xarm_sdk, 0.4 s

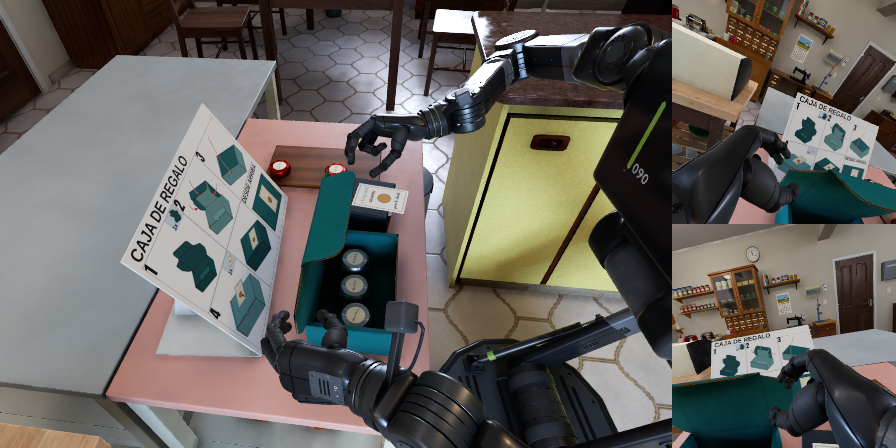R 462 -206 215, 58 60 -55, 81 -46 35, 34, tips 15 22 124, 24 71 125, 6 71 126, -10 40 66, -21 39 60. L 567 123 211, 14 -87 -47, -99 -16 0, 34, tips 15 -22 124, 24 -71 125, 6 -71 125, -10 -40 66, -21 -39 60. Base. Camera 523 415 687, -1 -70 -71, -100 3 -2
right.set_servo_cartesian([462.5, -206.0, 214.5, 147.6, -49.1, 86.1])
right.set_gripper_position(300)
right.move_thumb(14.9, 22.5, 124.3)
right.move_index(23.6, 71.4, 124.9)
right.move_middle(5.9, 71.2, 125.7)
right.move_ring(-9.8, 40.0, 66.0)
right.move_little(-21.4, 38.6, 59.9)
left.set_servo_cartesian([566.7, 123.1, 210.7, -179.6, -62.1, -81.3])
left.set_gripper_position(302)
left.move_thumb(15.0, -22.2, 124.4)
left.move_index(23.7, -71.4, 125.2)
left.move_middle(5.8, -71.1, 125.3)
left.move_ring(-10.0, -40.2, 66.0)
left.move_little(-21.5, -39.2, 59.7)
base.move(0.0, 0.0, 0.0)

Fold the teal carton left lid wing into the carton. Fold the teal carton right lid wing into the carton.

right.set_servo_cartesian([500.5, -237.2, 210.9, 172.3, -60.2, 69.5])
right.set_gripper_position(296)
right.move_thumb(14.7, 22.8, 124.4)
right.move_ring(-9.9, 40.4, 65.5)
right.move_little(-21.2, 38.6, 59.9)
left.set_servo_cartesian([566.8, 123.2, 210.7, -179.8, -62.1, -81.2])
left.set_gripper_position(301)
left.move_thumb(15.2, -22.0, 124.4)
left.move_index(23.9, -70.6, 125.4)
left.move_ring(-10.0, -40.2, 65.4)
left.move_little(-21.2, -39.2, 59.7)
